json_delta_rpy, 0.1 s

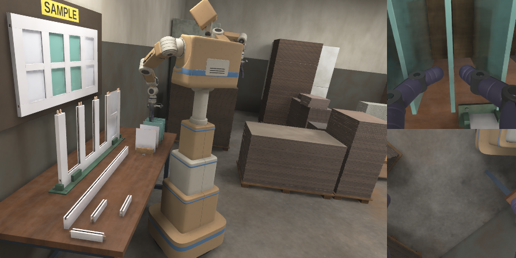R 172 -498 1293, 0 0 -100, 0 100 0, 126, tips 0 -74 146, 0 74 147. L 381 171 896, -2 1 -100, -75 66 2, 16, tips 0 17 146, 0 -16 146. Base. Camera -1280 1070 1453, 74 -60 -30, -60 -80 11

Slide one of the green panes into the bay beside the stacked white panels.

{"left": {"position": {"x": -0.1, "y": -0.1, "z": -0.9}}}
